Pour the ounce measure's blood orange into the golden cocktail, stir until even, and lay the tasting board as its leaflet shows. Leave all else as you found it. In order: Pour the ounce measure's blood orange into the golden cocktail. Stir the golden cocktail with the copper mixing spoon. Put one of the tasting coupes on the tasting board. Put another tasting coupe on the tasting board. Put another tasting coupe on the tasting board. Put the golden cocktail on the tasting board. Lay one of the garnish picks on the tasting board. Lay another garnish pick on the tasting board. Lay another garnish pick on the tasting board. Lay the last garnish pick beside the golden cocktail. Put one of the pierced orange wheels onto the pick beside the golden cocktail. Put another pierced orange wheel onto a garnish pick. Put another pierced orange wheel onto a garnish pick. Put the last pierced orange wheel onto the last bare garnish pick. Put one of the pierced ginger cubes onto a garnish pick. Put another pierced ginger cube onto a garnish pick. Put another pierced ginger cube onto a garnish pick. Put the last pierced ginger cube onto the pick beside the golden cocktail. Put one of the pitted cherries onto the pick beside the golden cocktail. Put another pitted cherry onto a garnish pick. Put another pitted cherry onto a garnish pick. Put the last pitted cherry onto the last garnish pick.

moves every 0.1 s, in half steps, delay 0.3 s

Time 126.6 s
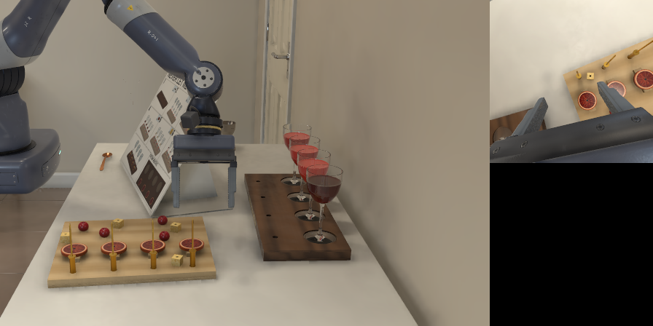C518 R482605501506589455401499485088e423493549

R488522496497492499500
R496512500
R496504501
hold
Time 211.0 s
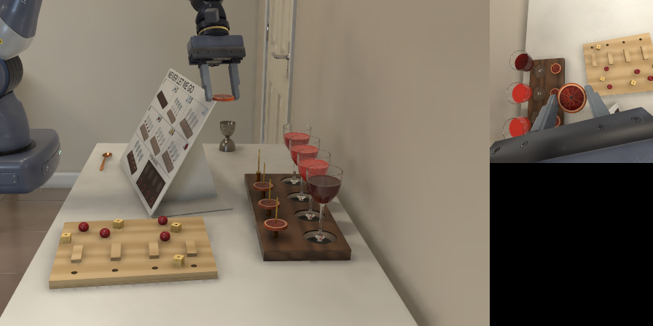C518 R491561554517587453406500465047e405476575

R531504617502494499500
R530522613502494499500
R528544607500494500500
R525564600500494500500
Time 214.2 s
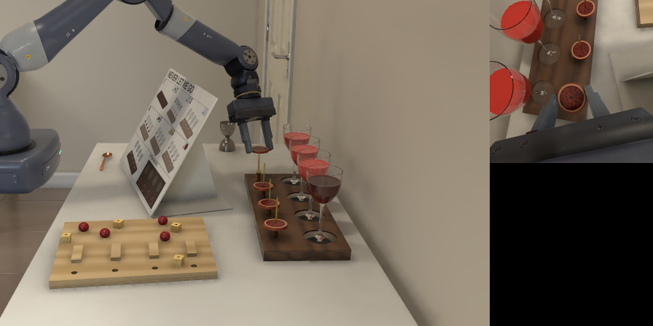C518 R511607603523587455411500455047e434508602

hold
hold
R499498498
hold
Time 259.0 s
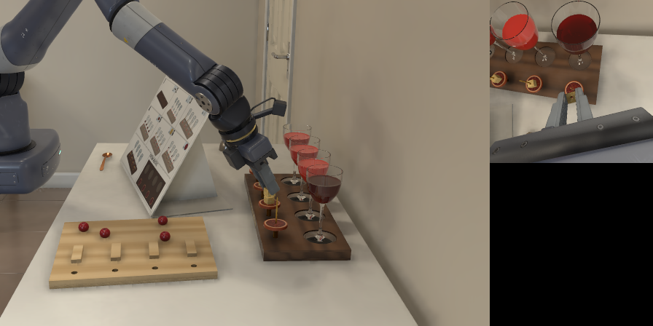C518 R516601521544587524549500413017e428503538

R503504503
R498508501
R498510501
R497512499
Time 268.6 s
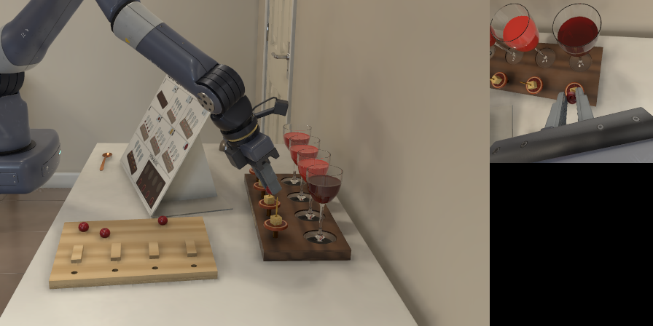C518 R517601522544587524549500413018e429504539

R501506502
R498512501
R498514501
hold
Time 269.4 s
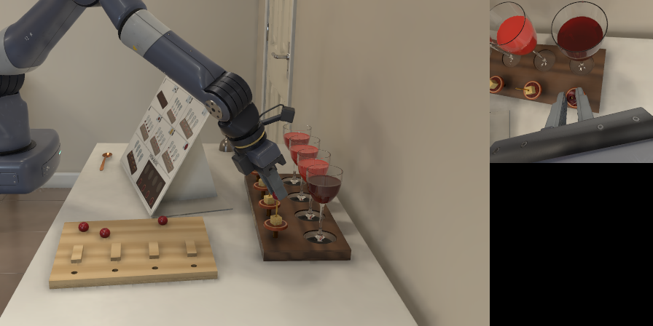C518 R519604523544587524549500413018e431506539

hold
R496498500
hold
hold
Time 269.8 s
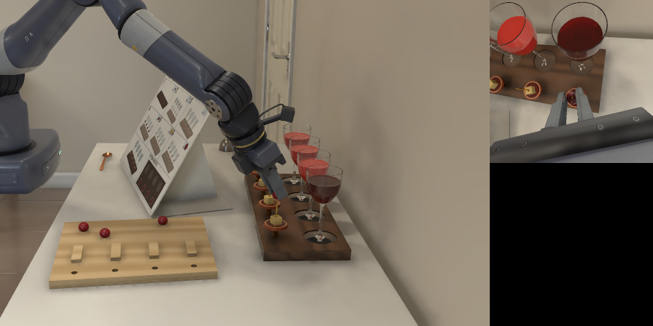C518 R519604523544587524549500413018e431506539

hold
R498508501
R498520501
R498530501
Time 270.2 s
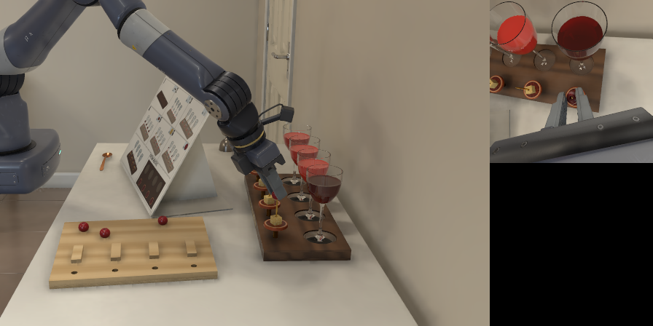C518 R519604523544587524549500413018e430506539

R498536501
R498530501
R497520499
R498510501
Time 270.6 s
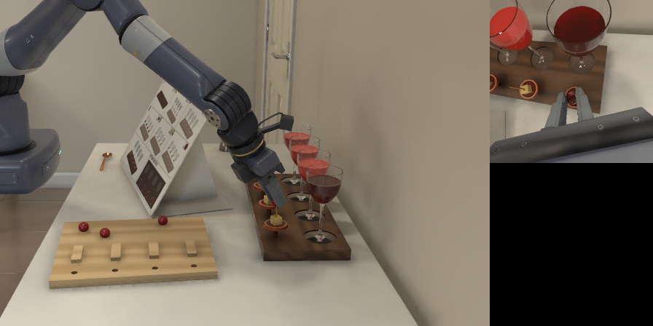C518 R519610523544587524549500413018e432509538

R498502501
hold
hold
R498498501500502500517
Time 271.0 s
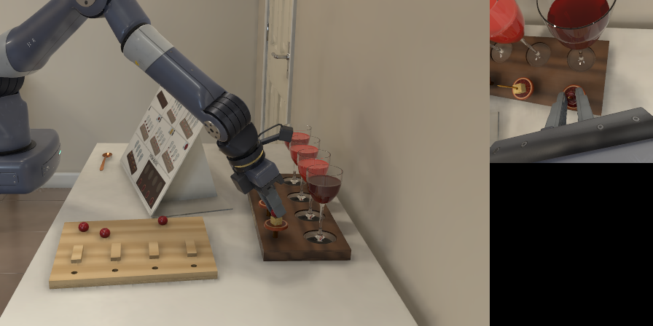C518 R519613523544587524549500413018e433511537

R498496501
R494486502500500500500
R488476503
R466466507
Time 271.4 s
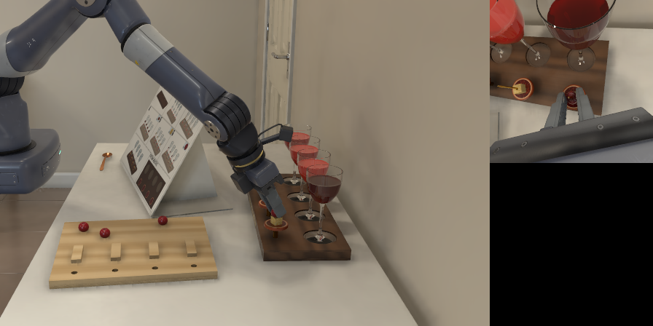C518 R519613523544587524548500412028e433511537

R441466513
R415474519
R399492521
R391504524
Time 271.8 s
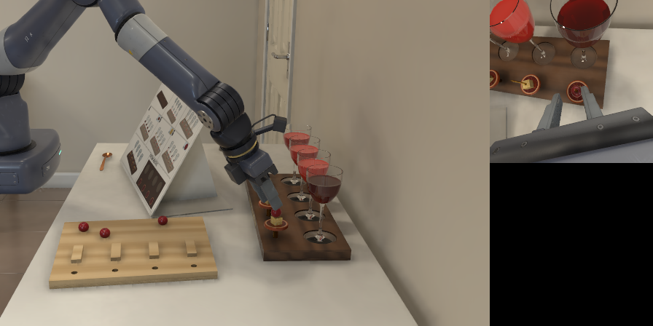C518 R512607524544586524549500413035e428502539

R391512524501498502500
R393520523
R394526525499498503500
R399528523
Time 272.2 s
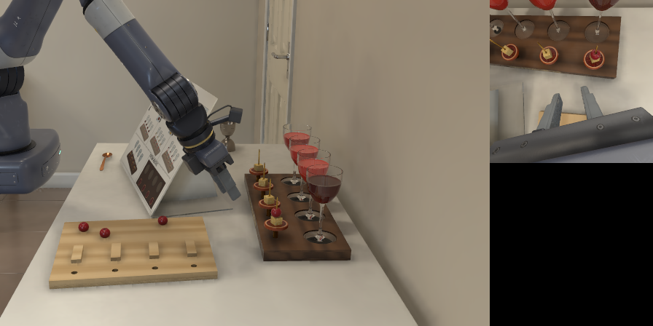C518 R490607530544586524549500413035e418491541

R403530521500498500500
R419532517
R439528514
R461524509
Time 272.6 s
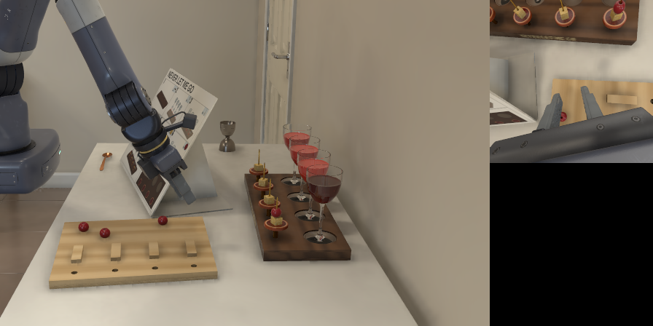C518 R468613535544587525550500413035e412487540

R479516506
R491510504
hold
hold
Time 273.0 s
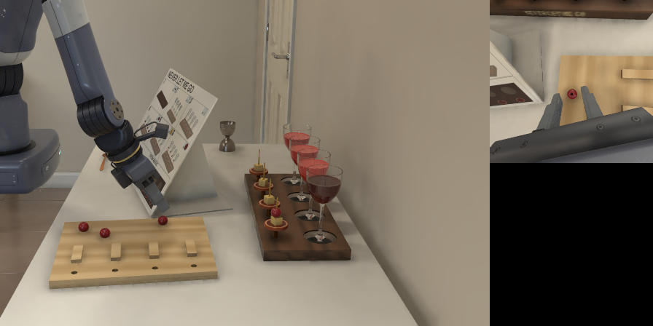C518 R459618537544586525550500413035e411488538

hold
hold
hold
R500500500
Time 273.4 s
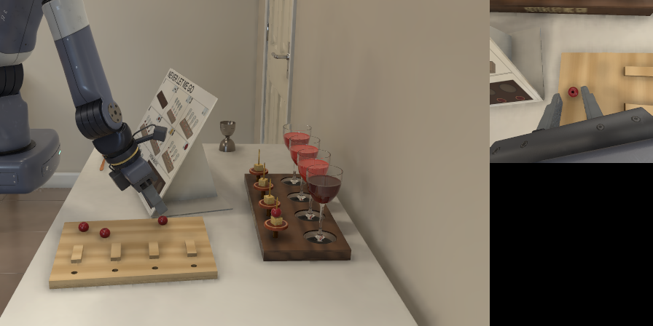C518 R458619537544587525550500413035e412488537

hold
hold
R500498500
hold
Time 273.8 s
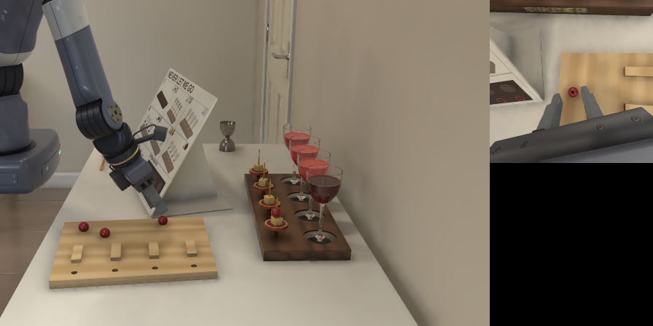C518 R459619537544587525550500413035e412488537

R500500500
R503506503
R509514505
R511522506
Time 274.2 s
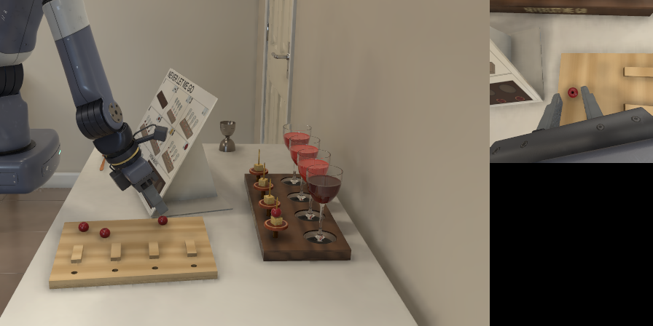C518 R459619537544587525550500413035e412488537

R509528505
R503524503
R500518500
hold
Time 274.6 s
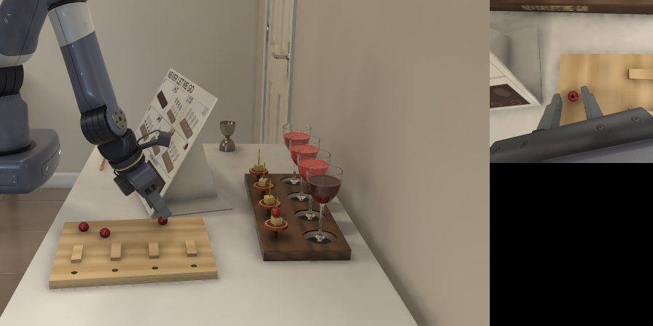C518 R461624538543587525550500413035e416492536

R498502501
hold
hold
R500498500500500500478
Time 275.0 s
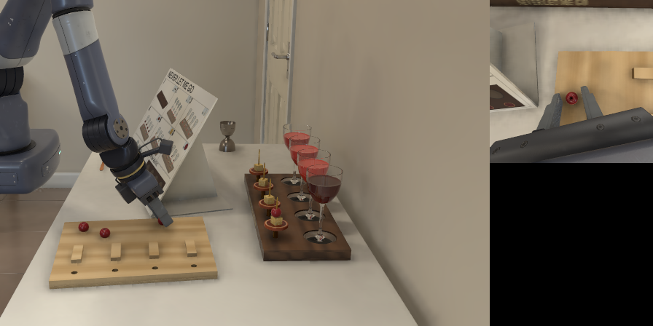C518 R461626538544586525550500413035e418494535

hold
hold
R498500501
hold
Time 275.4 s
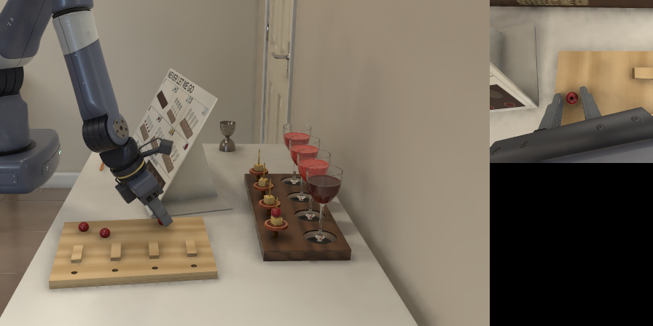C518 R461626538544587525550500413023e418494535

R498498501
R500486500500500500493
R505472502500500500504
R528456506
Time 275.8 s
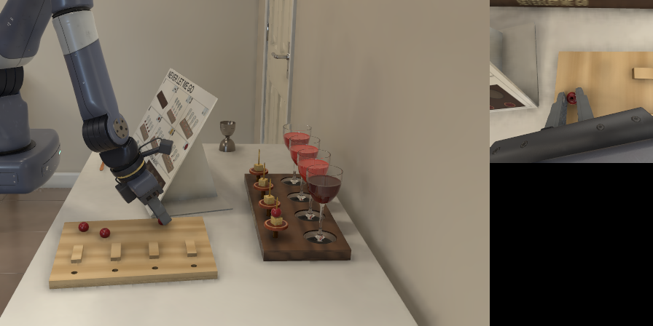C518 R461626538544586525550500413018e417494535

R556444510
R579440516
R596442520
R603446521
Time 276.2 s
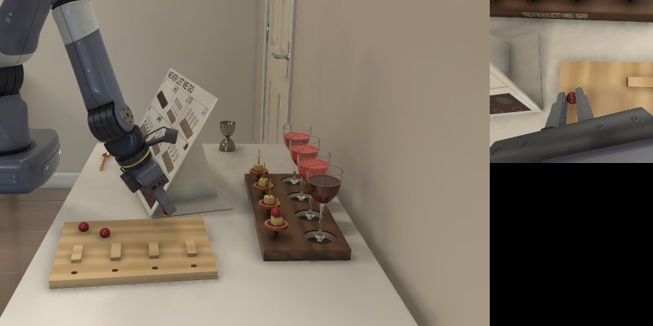C518 R467617539543587525550500413018e415488541

R607450520502502499500
R605458521
R601464522
R592472520499502498500
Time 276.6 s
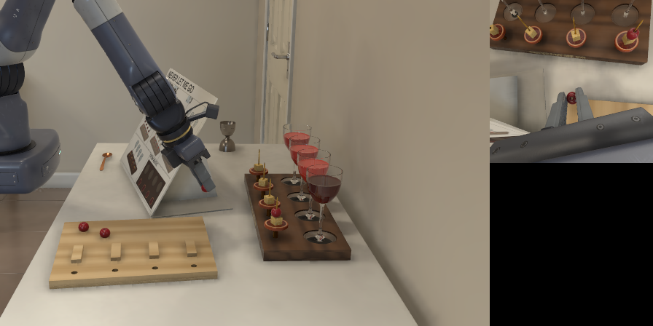C518 R489606543543587525550500413018e417488548

R572484514
R547494509
R526502505
hold
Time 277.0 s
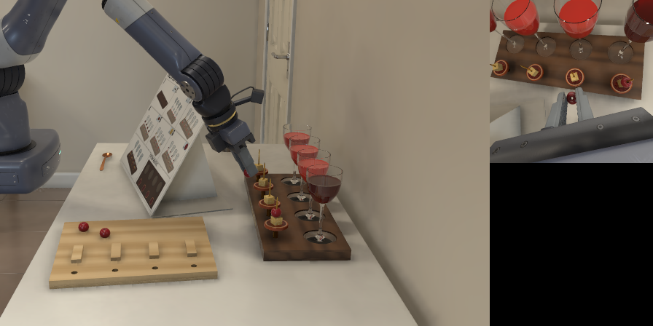C518 R509600547543587524549500413018e424492552

R500500500
hold
hold
hold
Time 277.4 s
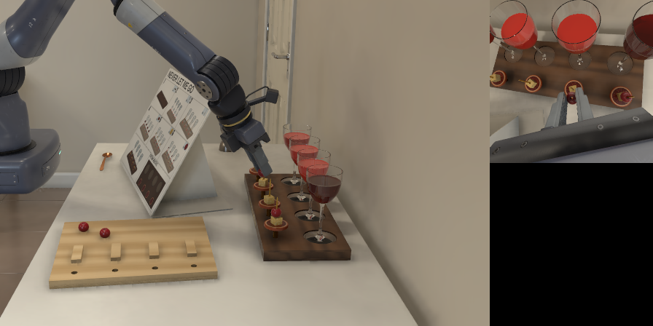C518 R512601548543587524549500413018e426494552

hold
R497498499
hold
hold
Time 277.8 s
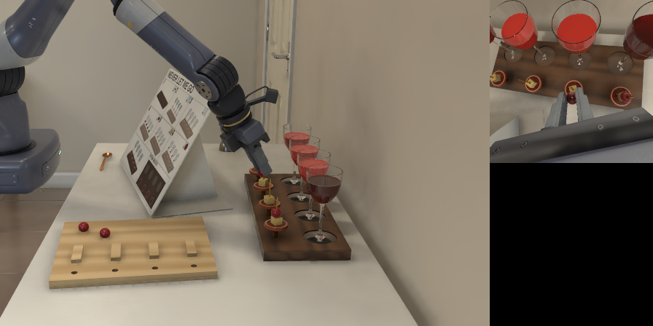C518 R512601548543587524549500413018e426494552

hold
R509500507
R521502515
R521504515
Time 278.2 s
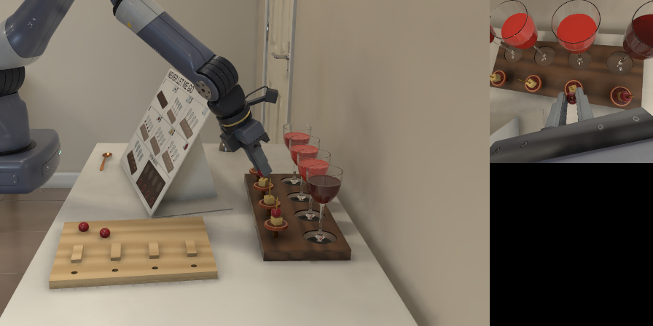C518 R512601547543587524549500413018e426494552

R512502508
R503502503
R498506501
R498512501
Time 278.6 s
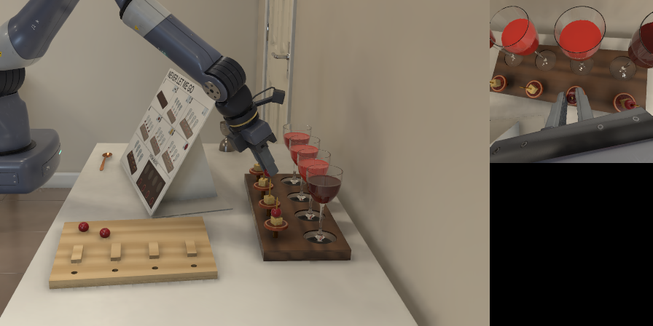C518 R516602550543587524549500413018e429497553

R497512499
R497508499
hold
hold
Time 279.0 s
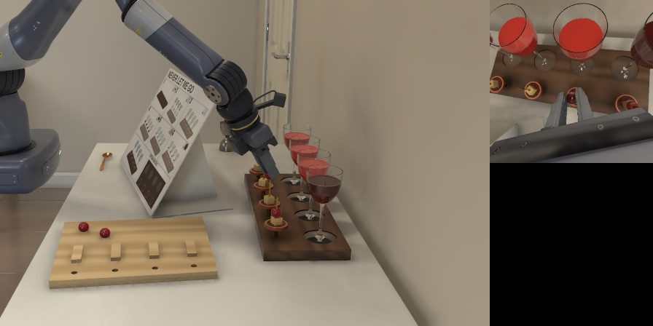C518 R516604550543587524549500413018e430498553

hold
R498508501
R498520501
R500530500
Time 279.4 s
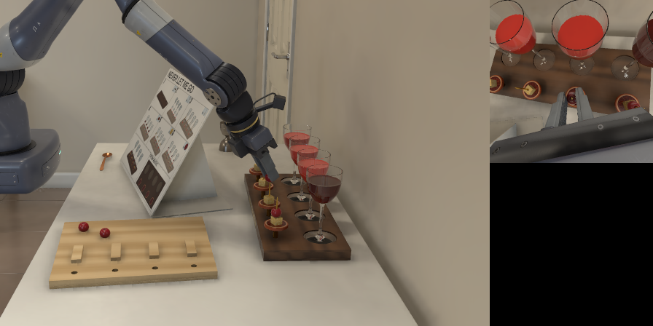C518 R516605550543587524549500413018e430498553

R499534498
R497532499
R497522499
hold
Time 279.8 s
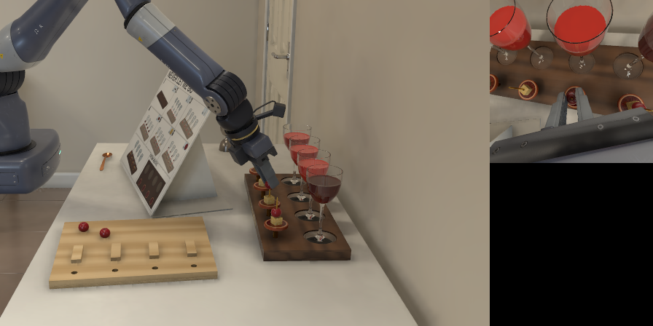C518 R517611550543587524549500413018e432501552

hold
R496504501
hold
R498498501500500500500
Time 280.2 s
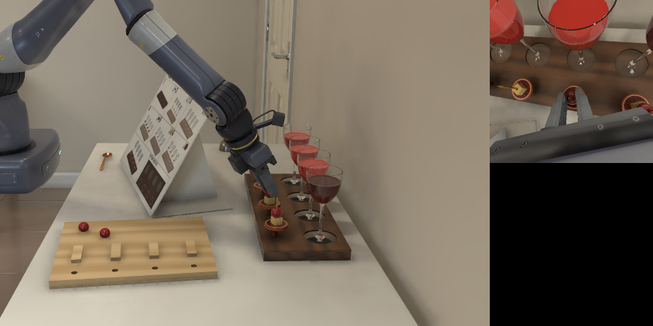C518 R517613550544587524549499413018e433503552

hold
hold
hold
R498502501500500500517
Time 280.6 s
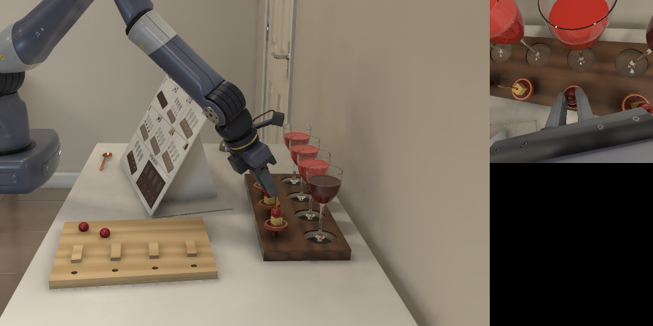C518 R517613550544587524549499413018e433503552

R496500500
R491490499
R483474496
R454464488501498502500
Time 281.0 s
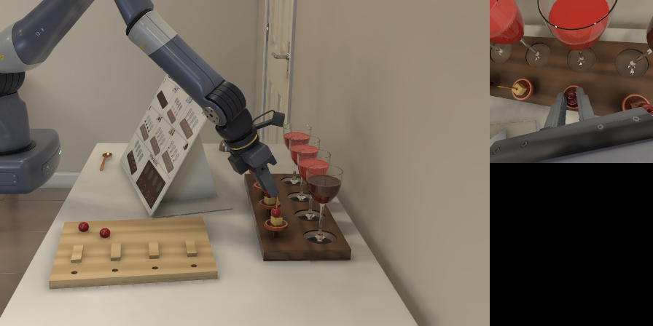C518 R516614550544587524549500413029e433503552

R423462479501494502500
R398470471500490500500
R386484468500488500500
R380494468500486500500
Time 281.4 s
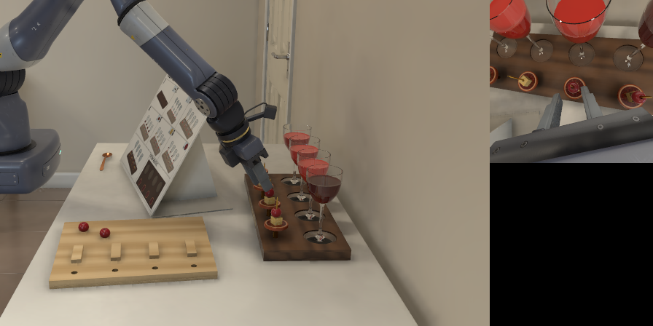C518 R507607548543587525550500414035e427495551

R377498467500484500500
R377504467500484500500
R380508468499484503500
R380512468499484503500
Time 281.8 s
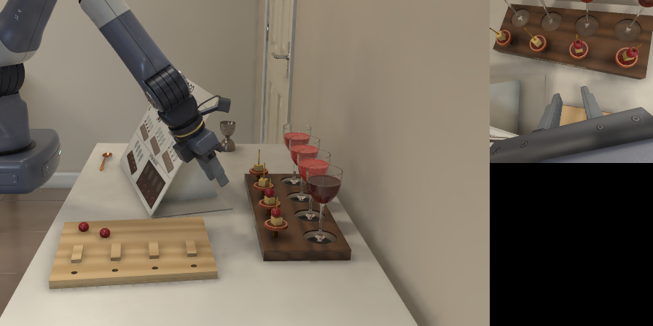C518 R482605541541586529559499419035e414486546

R380516468501484502500
R382518467501484502500
R380522468499484503500
R385526470498484501500
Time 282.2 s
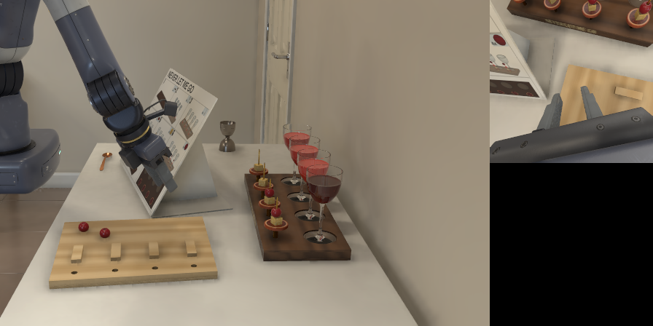C518 R456607535537587534568500426035e404482539

R389530471500486500500
R408530474501488502500
R425532480
R452530489499496503500
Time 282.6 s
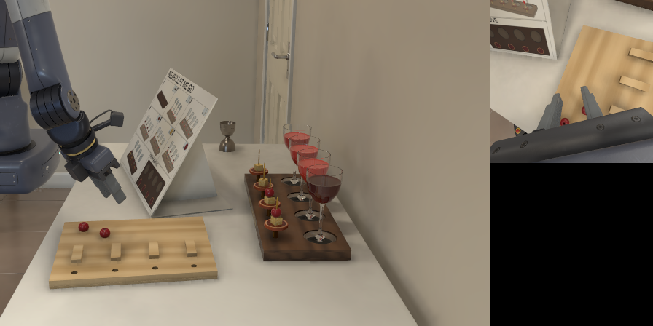C518 R432612529534586537575499434035e394482529

R474524495
R491512499
R497504499
hold
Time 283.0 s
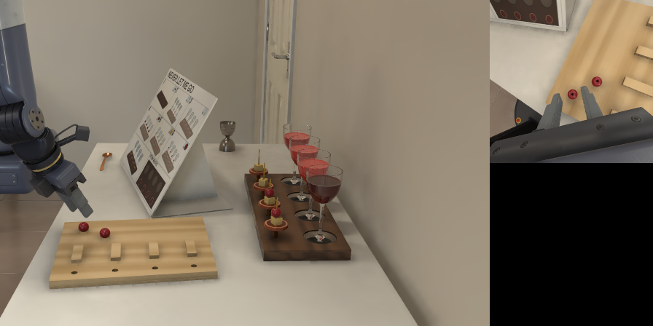C518 R421618526532587539578500437035e391486522

hold
hold
hold
R501500502
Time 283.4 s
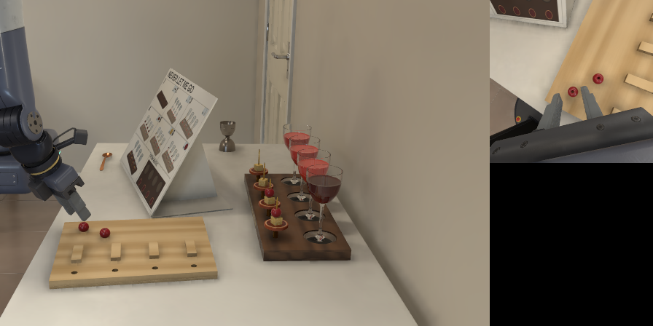C518 R420619526531587539578500437035e391486521

R503500501
hold
hold
hold
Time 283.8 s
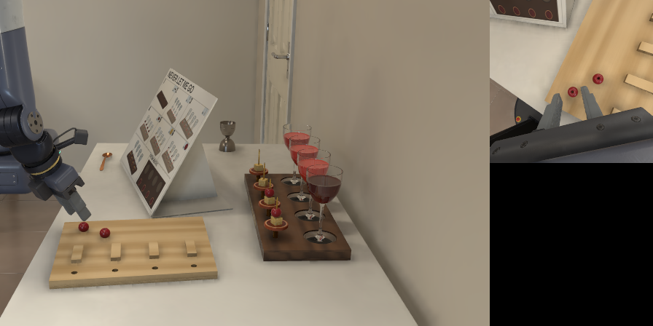C518 R420619526531587539578500437035e391486521

R502506506
R506514510
R508524510
R506528509
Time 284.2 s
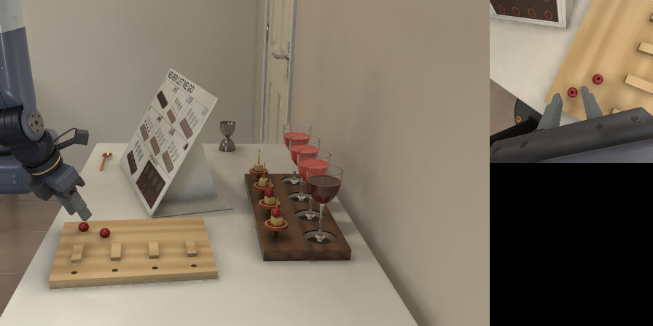C518 R421619526531587539578500437035e392487521

R502524506
R501518502
hold
hold
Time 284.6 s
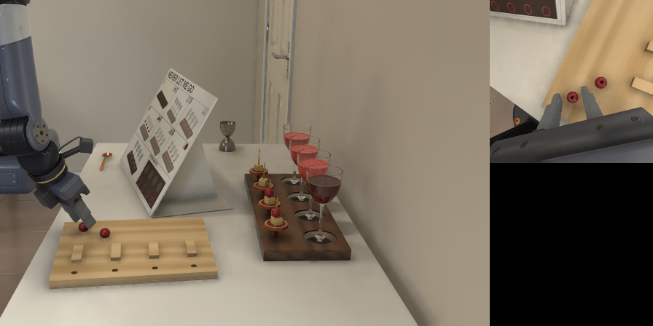C518 R422625528531587539578500437035e396491518

hold
R498500501500500500478
hold
hold
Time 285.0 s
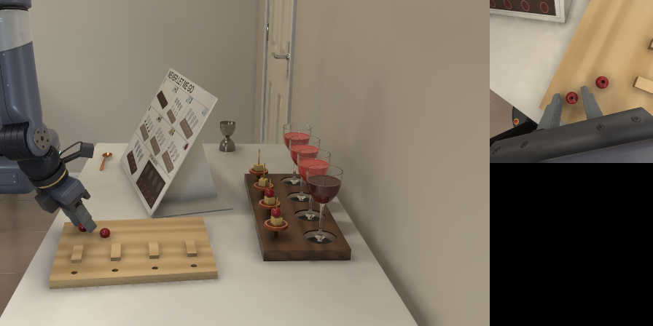C518 R422626528531587539578500437035e396492517

hold
hold
R502498499
R505492491
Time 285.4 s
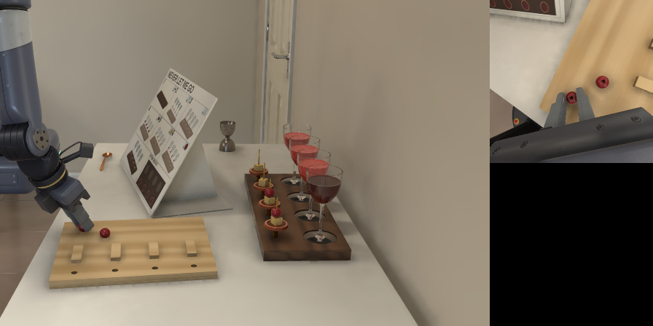C518 R422626528531587539578500437019e396492517

R512482482500498500492
R535466473
R557452471
R579444482499498498504
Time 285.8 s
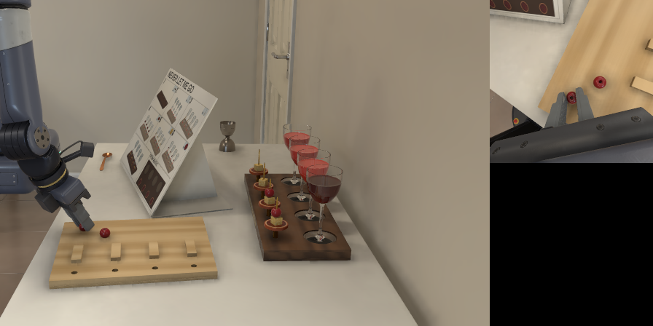C518 R423624526531587539578500437018e396491518

R594444497499494498500
R600448514502492499500
R602452524502492499500
R603458532499494498500
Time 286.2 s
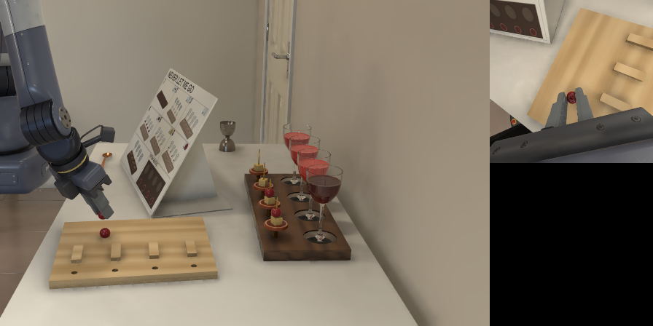C518 R439613521530587539580500439018e399486527

R602462539499494498500
R600464546501492497500
R599468549501492497500
R598472552502492499500
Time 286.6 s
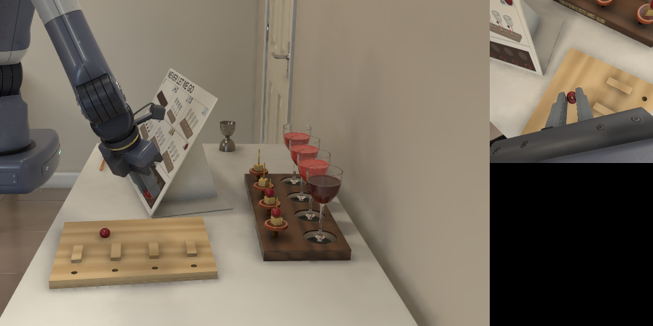C518 R462604528527587541583500444018e406485536

R596474557502492499500
R593478562499492498500
R591482567499492498500
R589486572501492497500
